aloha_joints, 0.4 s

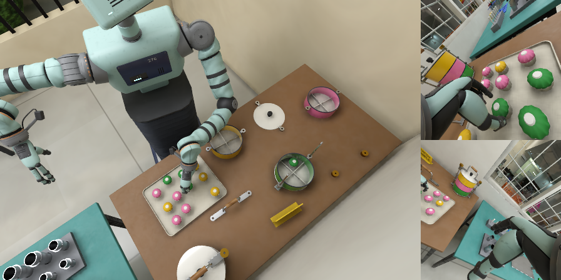R joints -32 92 66 129 117 -91 62, 367 -390 333, 0 0 -100, 100 0 0, 81, tips 13 -10 103, 18 89 104, 3 90 105. L joints 44 15 -39 97 47 -92 53, 507 -14 48, 0 0 -100, -87 50 0, 29, tips 12 -11 104, 13 -68 105, 5 -36 62. Torso joints 222. Base. Camera 794 34 1020, -41 11 -90, 36 93 -6
[0.771, 0.260, -0.687, 1.690, 0.818, -1.603, 0.929, 0.36, 0.012, -0.011, 0.104, 0.013, -0.068, 0.105, 0.005, -0.036, 0.062, -0.565, 1.604, 1.148, 2.253, 2.038, -1.582, 1.087, 1.00, 0.013, -0.010, 0.103, 0.018, 0.089, 0.104, 0.003, 0.090, 0.105, 0.222, 0.000, 0.000, 0.000]

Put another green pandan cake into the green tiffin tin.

[0.757, 0.260, -0.703, 1.663, 0.787, -1.551, 0.910, 0.25, 0.012, -0.014, 0.105, 0.013, -0.059, 0.105, 0.006, -0.036, 0.062, -0.565, 1.604, 1.148, 2.253, 2.038, -1.582, 1.087, 1.00, 0.013, -0.010, 0.103, 0.018, 0.089, 0.104, 0.003, 0.090, 0.105, 0.222, 0.000, 0.000, 0.000]
